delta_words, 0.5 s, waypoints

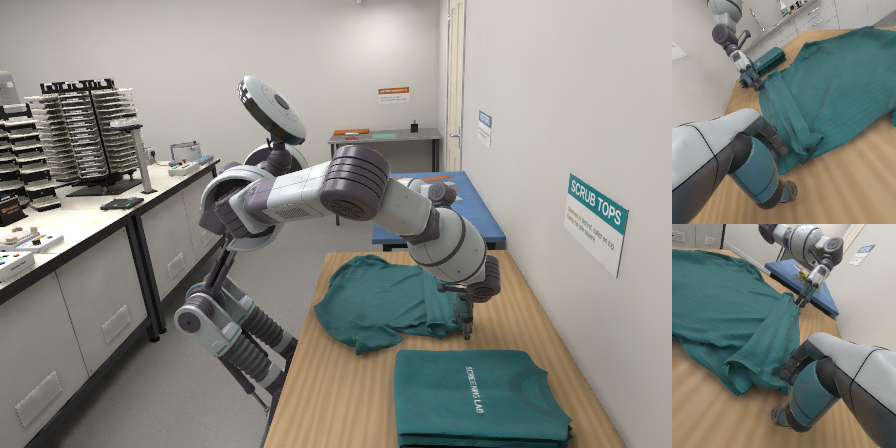R 319 735 1081, -1 100 0, 18 0 98, 44, tips 21 26 153, 30 90 154, 6 90 154. L 348 731 1525, 0 100 0, 7 0 100, 44, tips 21 -26 153, 30 -90 154, 6 -91 154. Base. Camera 763, -2 35 94, 100 7 0

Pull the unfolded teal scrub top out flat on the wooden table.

R down 10 tipaway 0 open 1t500500500i499501501m499501500 L down 10 tipaway 0 open 1t500500500i500499500m500500500 B500500500
